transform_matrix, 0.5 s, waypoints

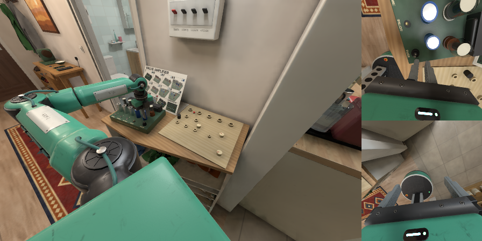R 551 -186 250, 0 0 -100, 0 -100 0, 110. L 298 658 117, 0 0 -100, 99 12 1, 15. Base. Head 52 40. Camera 105 68 566, 47 60 -64, 79 -62 0
right matrix: 1.000 0.000 -0.001 0.551 0.000 -1.000 -0.002 -0.186 -0.001 0.002 -1.000 0.250; gripper: 0.110
left matrix: -0.117 0.993 0.005 0.298 0.993 0.117 0.003 0.658 0.003 0.005 -1.000 0.117; gripper: 0.015
base: 0.000 0.000 0.000
head: 0.906 0.697

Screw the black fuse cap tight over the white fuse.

right matrix: 1.000 0.000 -0.002 0.551 0.000 -1.000 -0.002 -0.186 -0.002 0.002 -1.000 0.250
left matrix: -0.711 0.704 0.005 0.347 0.704 0.711 -0.001 0.650 -0.004 0.003 -1.000 0.118
